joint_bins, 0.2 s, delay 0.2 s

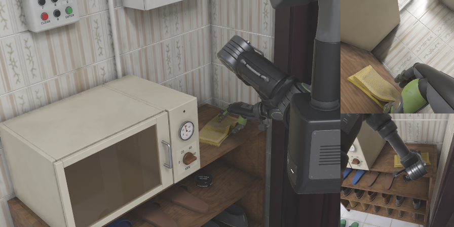R joints 124 39 -66 122 -40 92 31, 240 -526 286, 46 -28 -85, 73 -43 53, 50, tips 17 17 114, 25 83 114, 6 82 114, -11 83 112, -28 81 98. Torso joints 722. Camera 345 992 1081, 6 -90 -44, -100 -3 -7

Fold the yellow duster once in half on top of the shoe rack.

130 124 121 134 127 134 130 149 128 128 128 128 128 128 128 128 128 128 128 128 128 128 128 128
